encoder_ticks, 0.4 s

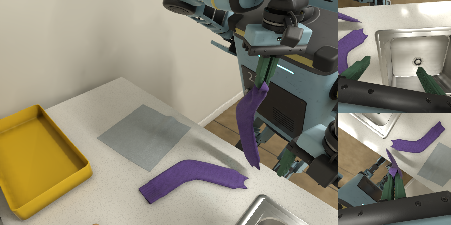R joints 142 -5 -74 90 -61 101 -143, 305 106 1200, 0 0 -100, 90 -43 0, 4. L joints 121 69 -71 124 -73 109 -121, 372 321 1099, 0 0 -100, 0 100 0, 110. Torso joints 434. Base. Camera 694 385 1463, -36 -68 -64, -88 47 0
3661,1986,1205,3067,1349,3201,423,4,3424,2833,1236,3462,1223,3289,670,110,434,0,0,2048

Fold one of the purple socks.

3650,1990,1194,3063,1325,3193,406,7,3424,2832,1236,3462,1223,3289,670,110,434,0,0,2048
